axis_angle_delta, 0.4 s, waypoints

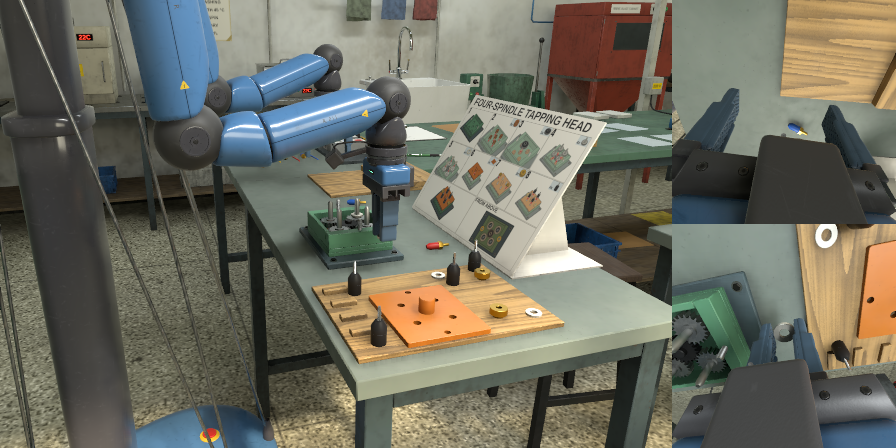R 419 -150 80, 1 0 -100, 8 -100 0, 23. L 431 361 115, 0 0 -100, 100 -2 0, 94. Base. Camera 126 -1031 415, 22 92 -33, 97 -23 0

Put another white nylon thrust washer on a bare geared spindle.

right position: 0.3 11.3 3.6; rotation: 0.81 0.58 0.07 0.4; gripper: 0.0
left position: 0.0 0.0 0.0
base: 0.0 0.0 0.0
